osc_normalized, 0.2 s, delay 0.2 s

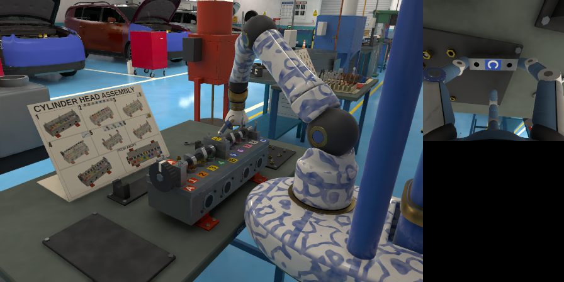R 485 -317 35, 0 -3 -100, 94 -35 1, 87, tips 0 -55 147, 45 27 147, -42 24 147. Base. Camera -86 712 507, 52 -77 -37, -82 -57 2

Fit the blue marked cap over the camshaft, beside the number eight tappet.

[0.000, 0.008, 0.179, 0.000, 0.000, 0.000, 0.30, 0.000, 0.043, -0.006, -0.033, -0.029, -0.012, 0.033, -0.019, -0.006, 0.000, 0.000, 0.000]
